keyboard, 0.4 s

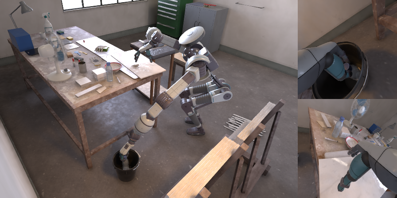R -20 814 1733, 0 100 0, -100 0 4, 119, tips 21 -14 152, 30 130 154, 6 130 155. L -167 1536 1181, -1 100 0, 62 1 79, 24, tips 21 -32 153, 30 -77 155, 6 -76 154. Camera 1731, 2 59 81, 100 -4 0

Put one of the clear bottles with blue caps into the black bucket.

L> d1 r6 w2 z5 thumb 0 4 0 index 0 -5 0 middle 0 -4 0
